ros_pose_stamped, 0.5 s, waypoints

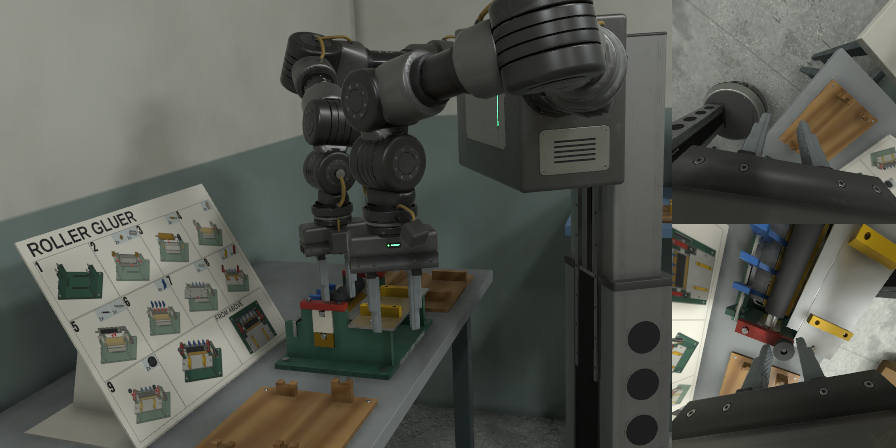R 426 86 136, 0 -1 -100, -99 -13 0, 34. L 390 401 187, 0 0 -100, 100 -9 0, 38. Base. Camera 571 1337 527, -12 -97 -21, -99 13 -7
right_pose: {position: {x: 0.4260, y: 0.0856, z: 0.1356}, orientation: {x: 0.751, y: -0.660, z: 0.002, w: 0.004}}
right_gripper: {position: 0.0342}
left_pose: {position: {x: 0.3900, y: 0.4009, z: 0.1870}, orientation: {x: -0.737, y: -0.676, z: -0.002, w: 0.002}}
left_gripper: {position: 0.0381}
base: {forward: 0.0000, left: 0.0000, turn_left: 0.000}

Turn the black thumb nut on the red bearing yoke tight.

right_pose: {position: {x: 0.4255, y: 0.0863, z: 0.1360}, orientation: {x: 0.987, y: -0.159, z: 0.002, w: 0.004}}
right_gripper: {position: 0.0352}
left_pose: {position: {x: 0.3898, y: 0.4009, z: 0.1875}, orientation: {x: -0.738, y: -0.674, z: -0.003, w: 0.004}}
base: {forward: 0.0000, left: 0.0000, turn_left: 0.001}
